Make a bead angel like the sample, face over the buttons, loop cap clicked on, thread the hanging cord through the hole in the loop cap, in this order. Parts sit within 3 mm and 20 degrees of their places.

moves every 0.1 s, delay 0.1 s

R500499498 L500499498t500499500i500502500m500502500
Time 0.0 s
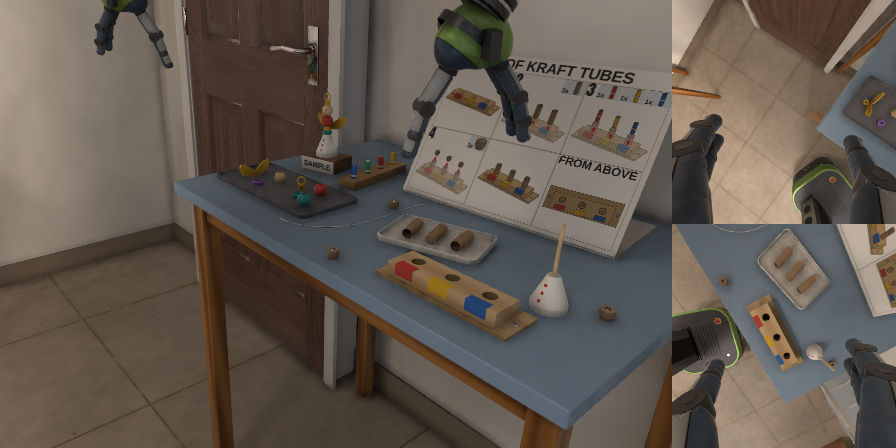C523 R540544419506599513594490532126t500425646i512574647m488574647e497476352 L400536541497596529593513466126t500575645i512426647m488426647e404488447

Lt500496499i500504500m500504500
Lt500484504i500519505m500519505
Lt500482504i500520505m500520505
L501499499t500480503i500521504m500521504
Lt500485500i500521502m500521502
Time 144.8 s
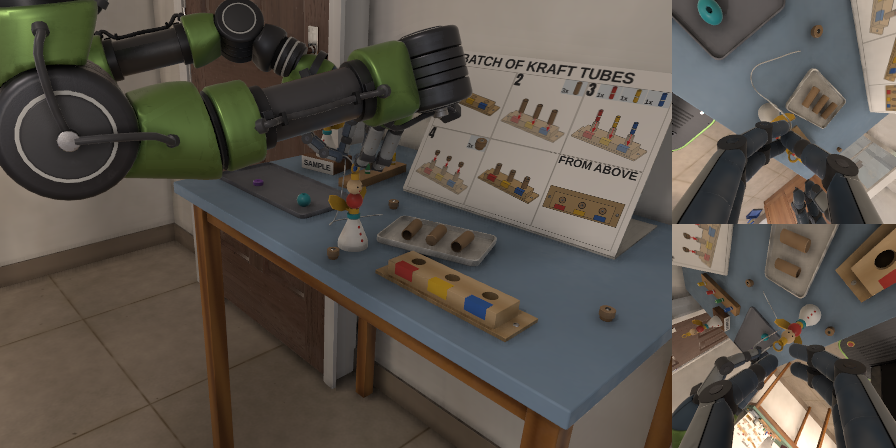C523 R512556445477579557493557418012t500485646i512514646m488514647e446528362 L501563466540590483592460503000t500505644i512497646m488496646e381528448

hold
L500502498494500500500
L501505496487500500500
L502506495482500500500
L503505495482499500500
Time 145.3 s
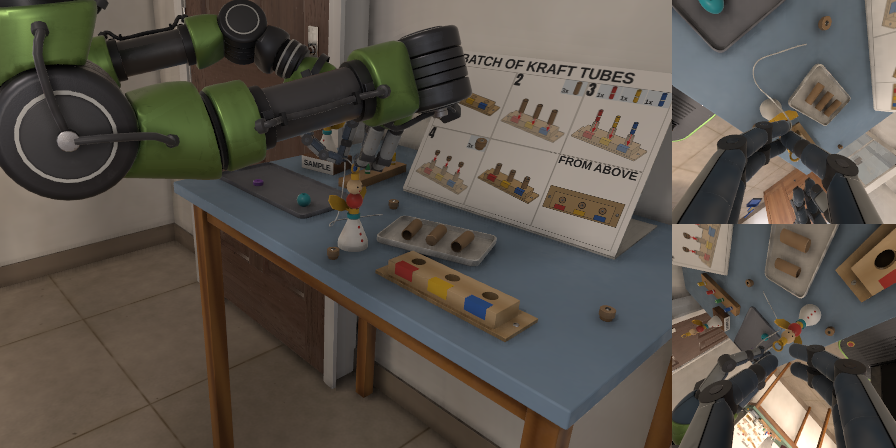C523 R512556445477579557493557418012t500485646i512514646m488514647e446528362 L501564465537589475593463506000t500505644i512497646m488496646e383528448

L505503495486499500500
L506502494490500500500
L507501493494500500500
L508501492
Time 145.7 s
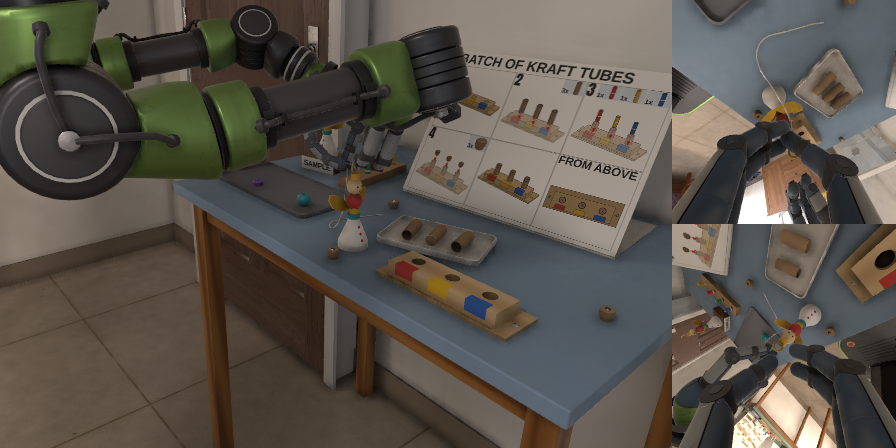C523 R512556445477579557493557418012t500485646i512514646m488514647e446528362 L503565462532586460595470512000t500505644i512497646m488496646e388527451

L508501493
L507500494
L504500496
hold
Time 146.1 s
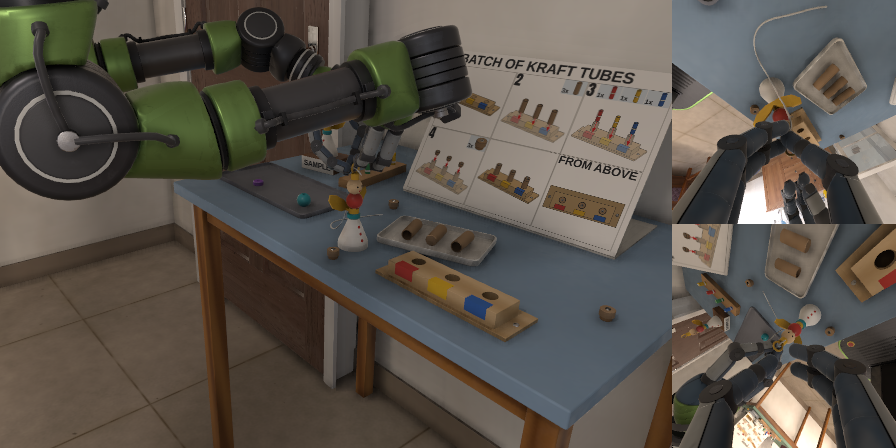C523 R512556445477579557493557418012t500485646i512514646m488514647e446528362 L505566460532586460595471513000t500505644i512497646m488496646e389526450

L500499499
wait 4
R500505502494501504500
R500510505488501508500
R501514507483502512500
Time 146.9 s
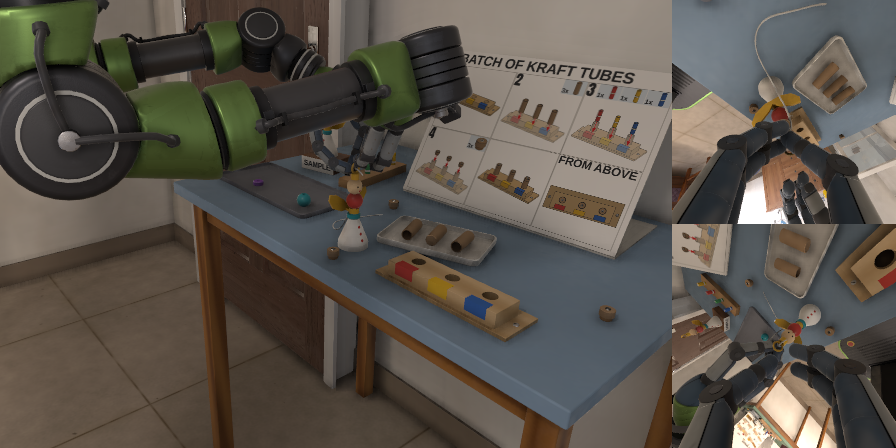C523 R512557445474579555491555417012t500485646i512514646m488514647e448528363 L505566459532586460595470513000t500505644i512497646m488496646e389526450

R501516507482502512500
R501516507482502512500
R501515507483501511500
R499514508487501508500
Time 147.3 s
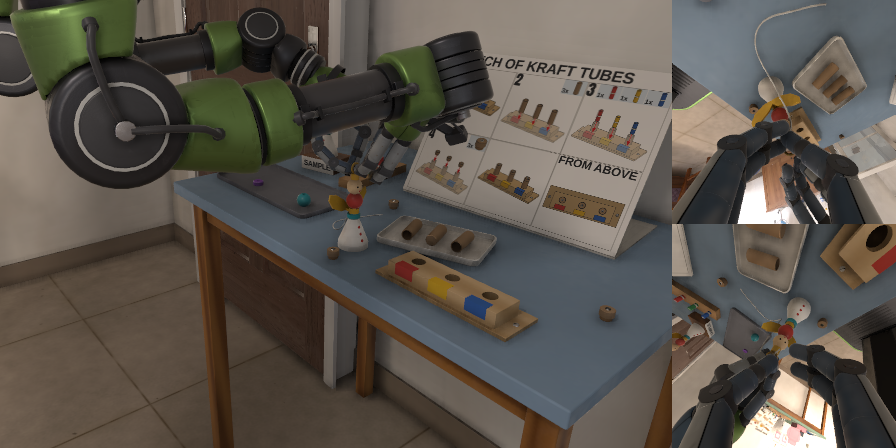C523 R513562447460580544480540410012t500485646i512514646m488514647e455527367 L505566459532586460595471513000t500505644i512497646m488496646e389526450

R496513508492501505500
R493507508
R491501506
R493498504
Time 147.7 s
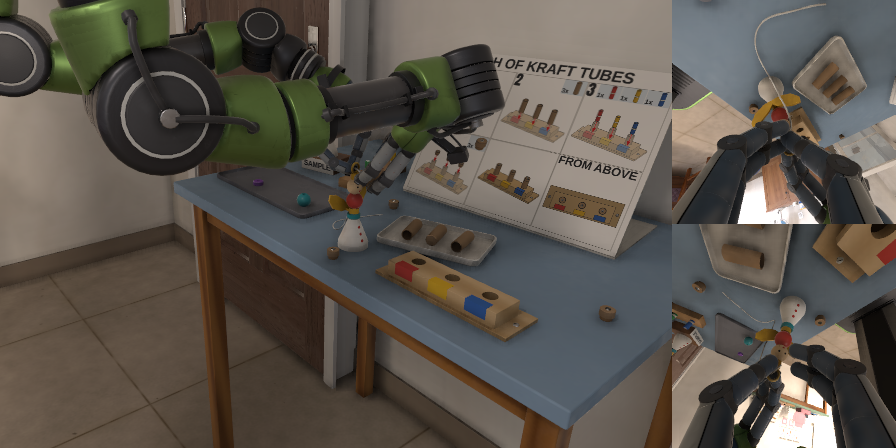C523 R513567450451579538475529407012t500485646i512514646m488514647e461526370 L505566459532586460595471513000t500505644i512497646m488496646e389526450

hold
hold
hold
Rt500505500i500497501m500496500
Rt500506500i500496501m500495500
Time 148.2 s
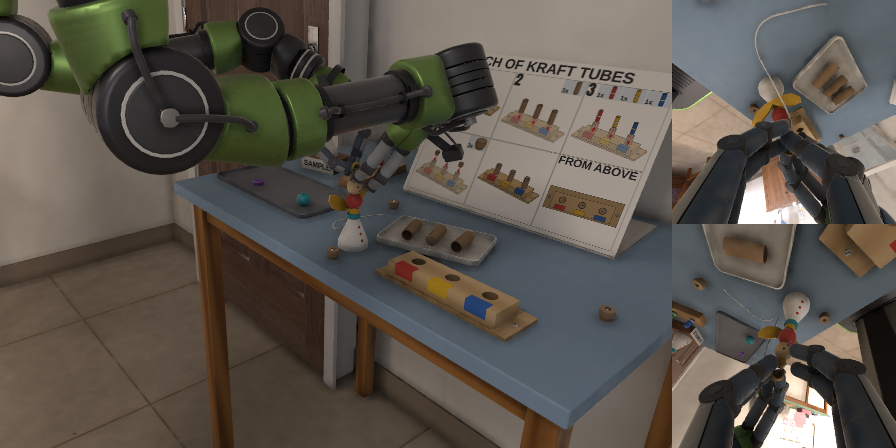C523 R512567452451579538475529408012t500485646i512514646m488514647e460526371 L505566459532586460595471513000t500505644i512497646m488496646e389526450

Rt500506500i500495500m500495500
Rt500506500i500494500m500494500
Ri500494500m500494500
Rt500503499i500498499m500498499
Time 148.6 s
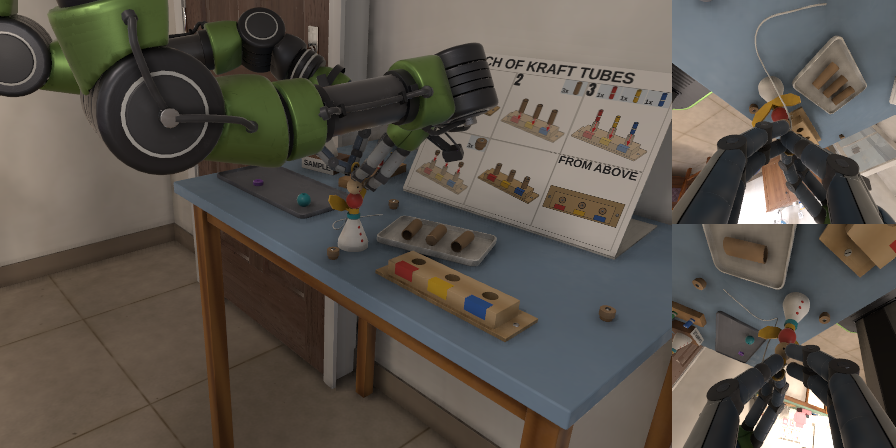C523 R512567452451579538475529408000t500492646i512509647m488509647e460526371 L505566459532586460595471513000t500505644i512497646m488496646e389526450

Rt500506497i500495498m500495498
Rt500509496i500493497m500493497
Rt500509496
hold
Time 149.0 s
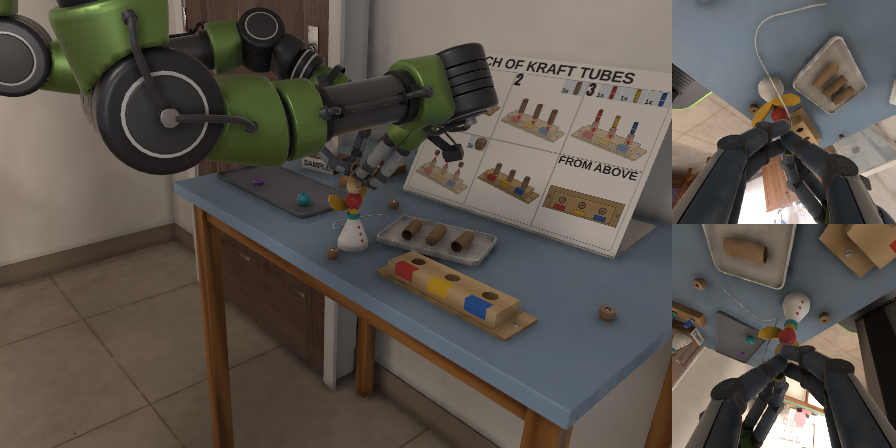C523 R512567452451579538475529408000t500496645i512505646m488505646e460526371 L505566459532586460595471513000t500505644i512497646m488496646e389526450

Lt500494498i500497500m500497500
hold
Li500497500m500497500
Li500497500m500497500
Lt500496498i500497500m500497500
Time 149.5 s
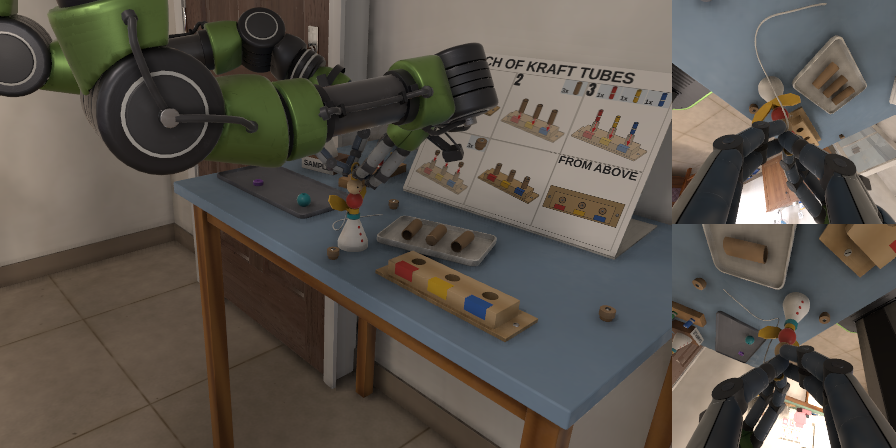C523 R512567452451579538475529408000t500496644i512504646m488505646e460526371 L505566459532586460595470513000t500503644i512493647m488493646e389526450

Li500497500m500497500
Li500497499m500497499
Li500497500m500497500
Li500497500m500497500
Li500497500m500496500
Li500497499
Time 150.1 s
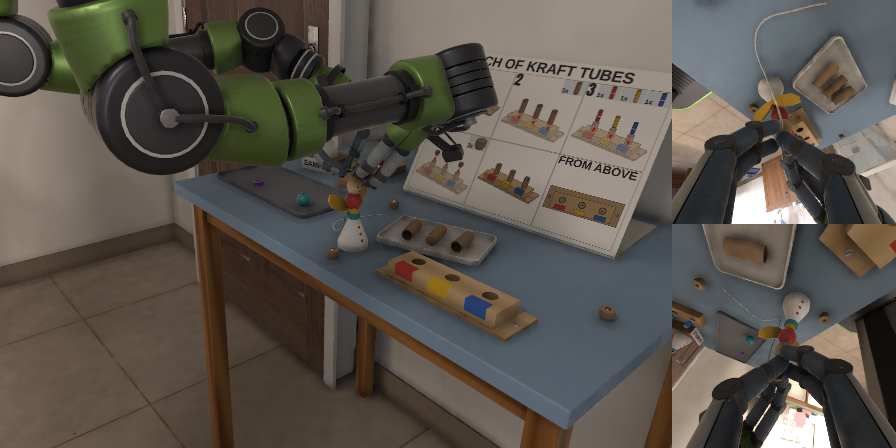C523 R512567452451579538475529408000t500497644i512504646m488504646e460526371 L505566459532586460595471513000t500500643i512487646m488487646e389526450

Li500497499m500496500
Li500496500m500496501
Li500495501m500495501
Li500495501m500495501
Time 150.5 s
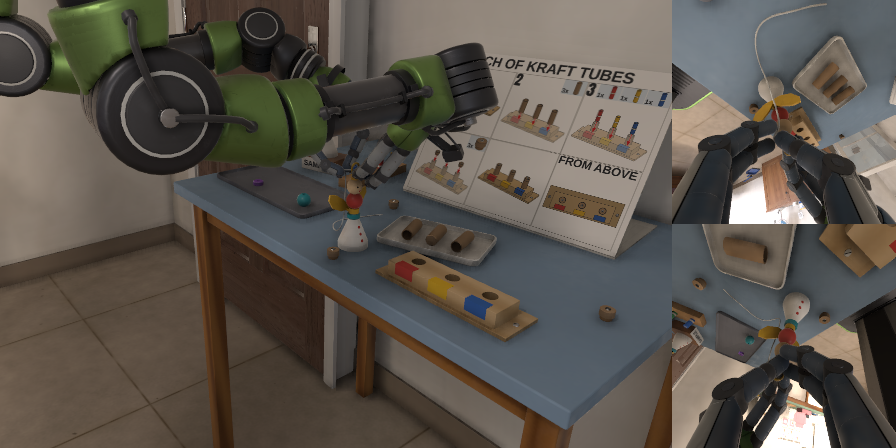C523 R512567452451579538475529408000t500497644i512504646m488504646e460526371 L505566459532586460595471513000t500499642i512484646m488483646e389526450

Li500495501m500496500
Li500496500m500496500
L498499500i500497500
L494496503
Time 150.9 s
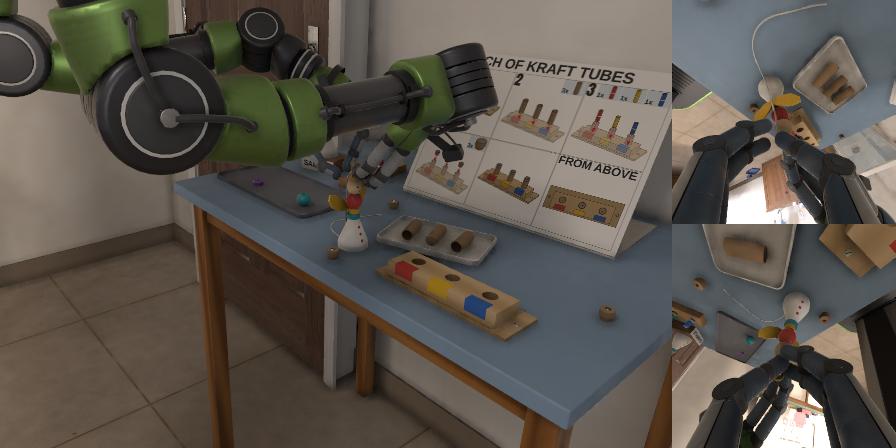C523 R512567452451579538475529408000t500497644i512504646m488504646e460526371 L505566459532586460595471513004t500499642i512478647m488478647e389526450

L488492506
L483489509
R500498499 L480487510
R506498496 L479485511
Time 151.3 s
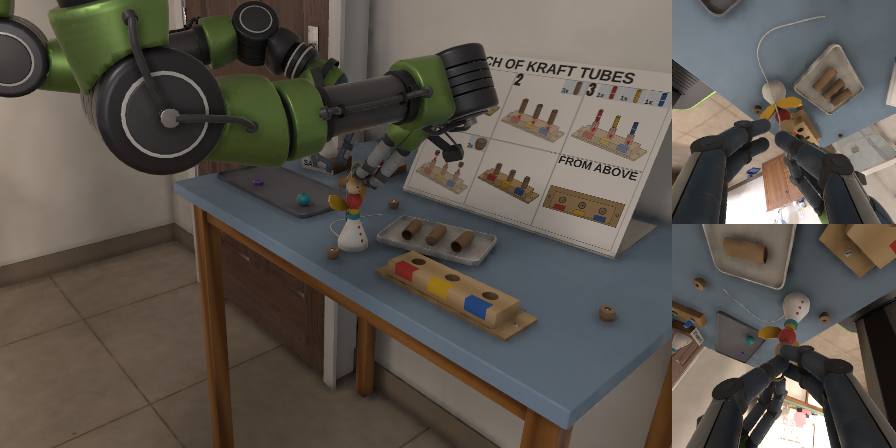C523 R512567452451579538475529408000t500497644i512504646m488504646e460526371 L502563463532586460595470512005t500499642i512477647m488477647e388527451

R514497492 L478484511
R521498488 L479483510
R525499486 L480482510
R528500484 L481481510
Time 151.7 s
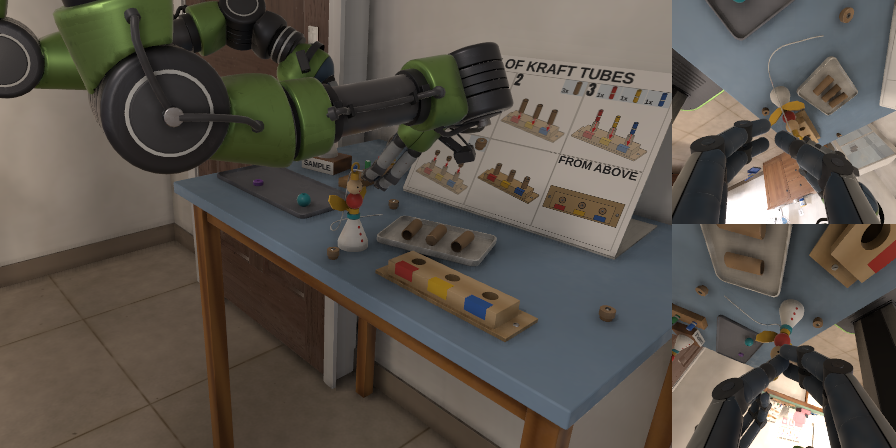C523 R516566447451579538475529408000t500497644i512504646m488504646e462526370 L496557469532586460595470513005t500499642i512477647m488477647e385527451

R528502484 L481482510
R528504484 L483484509
R527505485 L486487507
R526508485 L491492504
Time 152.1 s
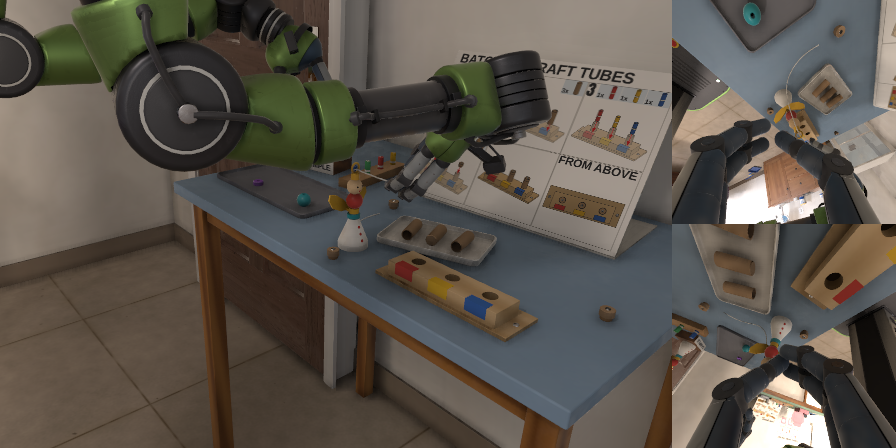C523 R525567438451578538475529408000t500497644i512504646m488504646e467524369 L491551475532586460595470513005t500499642i512477647m488477647e384527452

R525512486
R521517487
R517520490
R511519493
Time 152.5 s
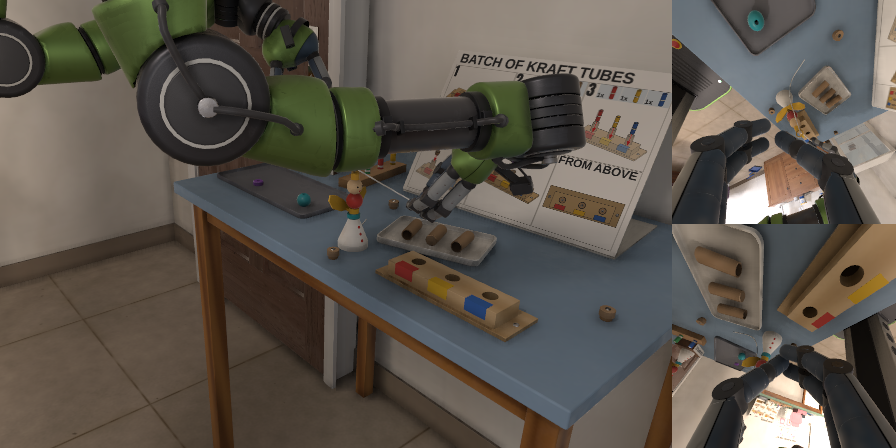C523 R531572432451578538475529408000t500497644i512504646m488504646e471523369 L490550476532586460595470513005t500499642i512477647m488477647e384527452

R506516496
hold
R500503499
hold
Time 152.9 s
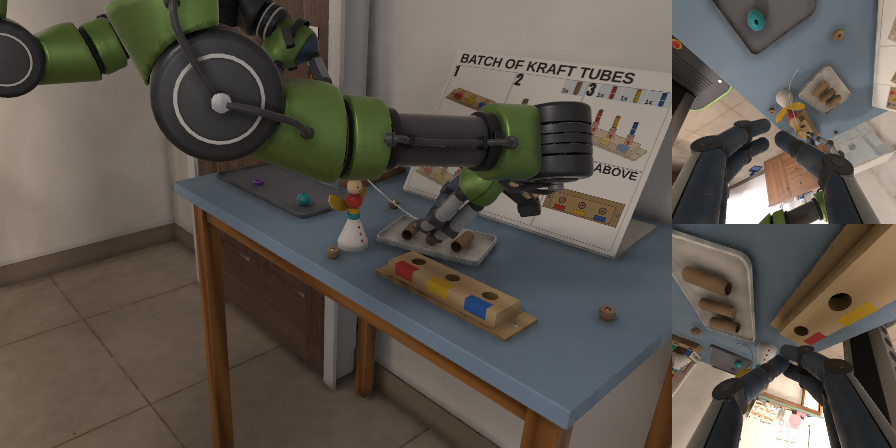C523 R533577430451578538475529408000t500497644i512504646m488504646e474522369 L490550476532586460595471513005t500499642i512477647m488477647e384527452

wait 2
Rt500499499i500502499m500501499
Rt500487500i500512500m500512500
Rt500482501i500516500m500515500
Rt500481501i500516501m500517500
Rt500489501m500511501
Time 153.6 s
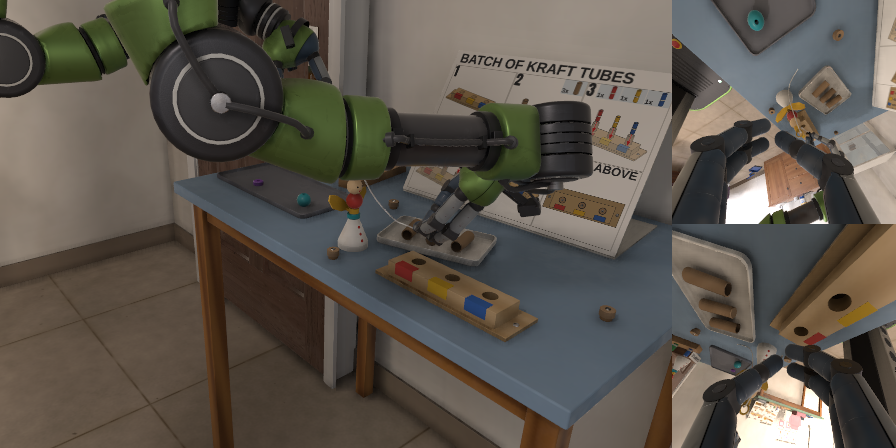C523 R533577430451579538475529408015t500483645i512515646m488515646e474522369 L490550476532586460595471513005t500499642i512477647m488477647e384527452

Rm500505501
hold
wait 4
R500498499
R503493498
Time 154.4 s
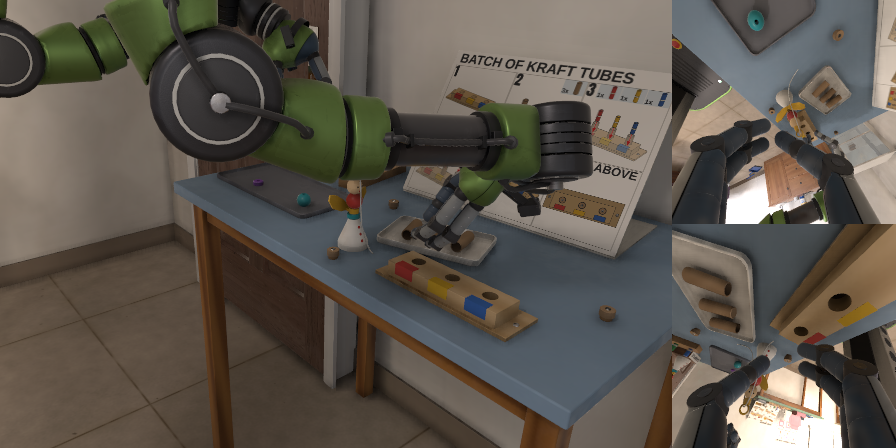C523 R533577430451579538475529408030t500476645i512523646m488523647e474522369 L490550476532586460595471513005t500499642i512477647m488477647e384527452

R506486495
R507477493
R506472491
R503468490
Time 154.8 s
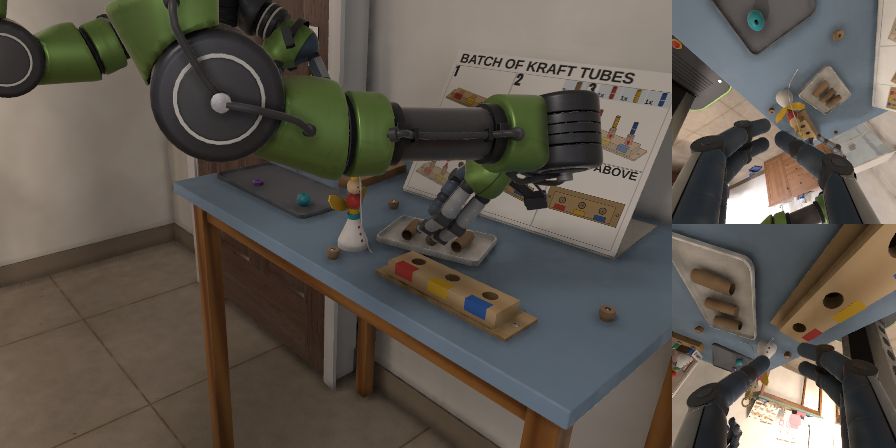C523 R534573428451579538475529408030t500476645i512523646m488523647e474522368 L490550476532586460595471513005t500499642i512477647m488477647e384527452

R501467489
R499467489
R498469490
R498473492
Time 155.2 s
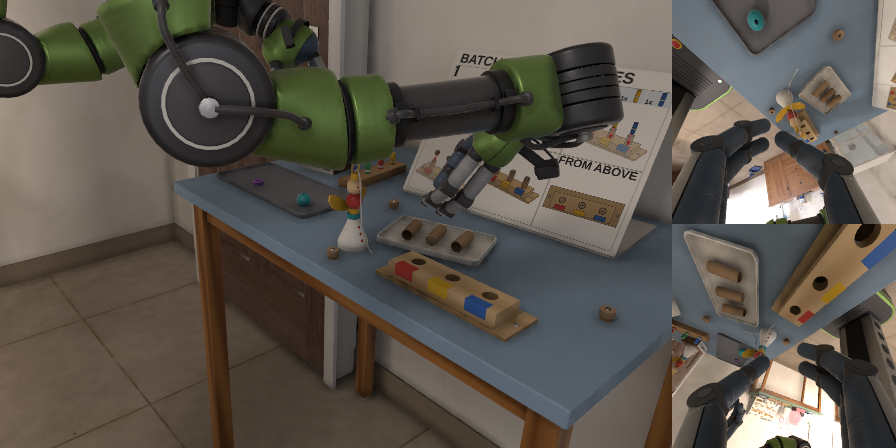C523 R534561424452579538475529408030t500476645i512523646m488523647e472523367 L490550476532586460595471513005t500499642i512477647m488477647e384527452

R499478494
R499487496
hold
R499498499
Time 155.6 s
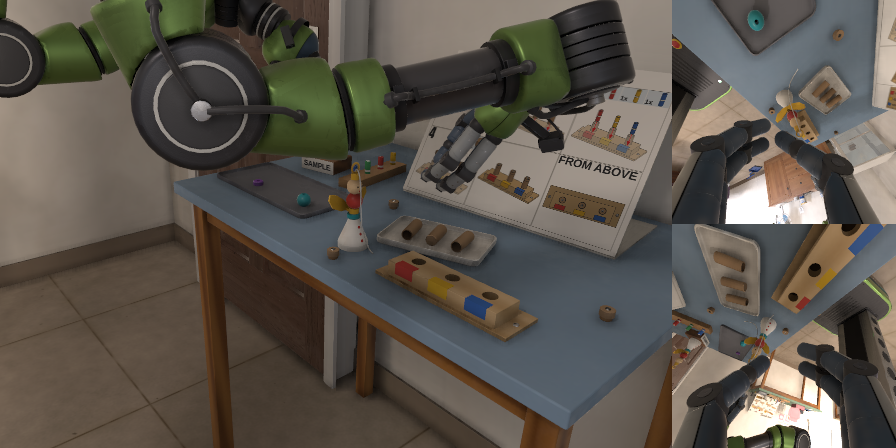C523 R533554422451579538475529408030t500476645i512523646m488523647e472523366 L490550476532586460595471513005t500499642i512477647m488477647e384527452

hold
hold
hold
hold
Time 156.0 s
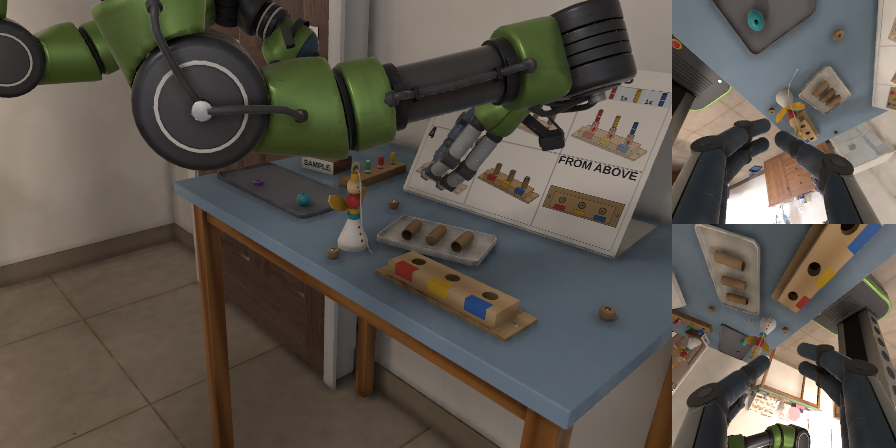C523 R533554422451579538475529408030t500476645i512523646m488523647e472523366 L490550476532586460595471513005t500499642i512477647m488477647e384527452

hold
hold
hold
hold
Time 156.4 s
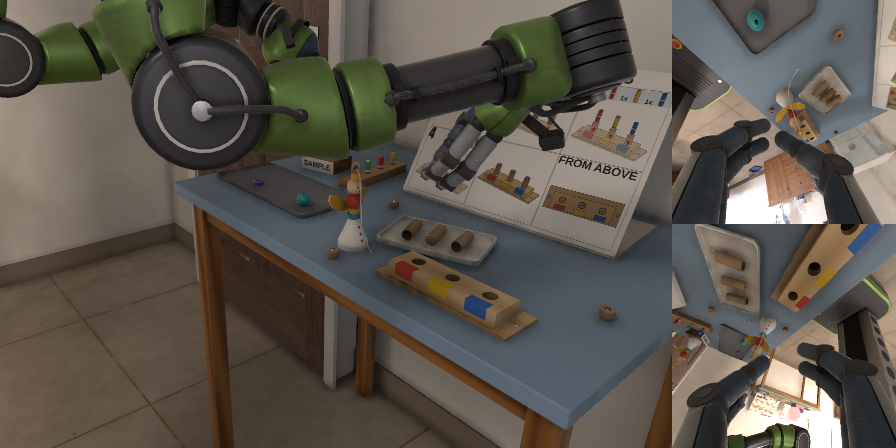C523 R533554422451579538475529408030t500476645i512523646m488523647e472523366 L490550476532586460595471513005t500499642i512477647m488477647e384527452

done
